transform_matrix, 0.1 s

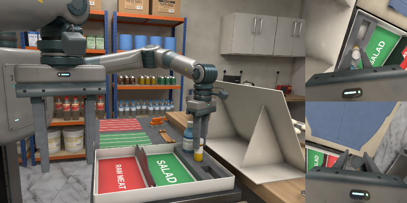R 450 -289 216, 0 1 -100, -82 -58 0, 61. L 703 144 97, 0 -2 -100, -57 -82 2, 31. Base. Camera 654 -593 387, -17 97 -18, 98 18 3
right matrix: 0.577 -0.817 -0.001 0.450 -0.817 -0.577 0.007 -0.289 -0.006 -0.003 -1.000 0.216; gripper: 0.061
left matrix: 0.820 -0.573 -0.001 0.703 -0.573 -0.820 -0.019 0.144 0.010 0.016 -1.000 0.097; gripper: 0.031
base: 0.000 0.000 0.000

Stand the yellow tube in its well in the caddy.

right matrix: 0.577 -0.817 -0.001 0.450 -0.817 -0.577 0.005 -0.289 -0.005 -0.002 -1.000 0.216
left matrix: 0.820 -0.573 0.000 0.703 -0.573 -0.820 -0.019 0.144 0.011 0.016 -1.000 0.079; gripper: 0.026
